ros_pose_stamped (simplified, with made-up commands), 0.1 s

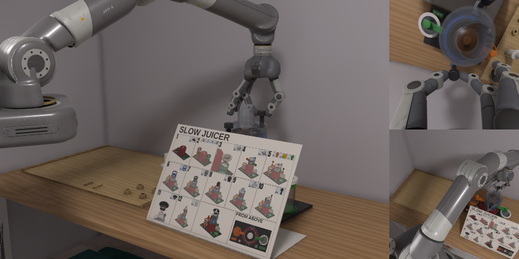R 761 155 288, 0 0 -100, -73 68 0, 21, tips 0 -24 175, 30 94 177, 0 21 177, -30 97 176. Base. Camera 63 -1300 595, 30 93 -22, 95 -31 -2
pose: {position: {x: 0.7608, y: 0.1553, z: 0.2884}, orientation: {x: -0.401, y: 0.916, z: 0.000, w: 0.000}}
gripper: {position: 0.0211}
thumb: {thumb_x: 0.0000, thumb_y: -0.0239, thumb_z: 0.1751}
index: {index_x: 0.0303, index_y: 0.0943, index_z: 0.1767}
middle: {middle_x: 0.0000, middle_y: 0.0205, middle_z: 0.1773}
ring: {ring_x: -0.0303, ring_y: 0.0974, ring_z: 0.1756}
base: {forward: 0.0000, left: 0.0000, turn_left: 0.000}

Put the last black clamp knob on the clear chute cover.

pose: {position: {x: 0.7610, y: 0.1554, z: 0.2833}, orientation: {x: -0.401, y: 0.916, z: 0.000, w: 0.001}}
gripper: {position: 0.0062}
thumb: {thumb_x: 0.0000, thumb_y: -0.0111, thumb_z: 0.1704}
index: {index_x: 0.0303, index_y: 0.0942, index_z: 0.1768}
middle: {middle_x: 0.0000, middle_y: -0.0005, middle_z: 0.1693}
ring: {ring_x: -0.0303, ring_y: 0.0975, ring_z: 0.1755}
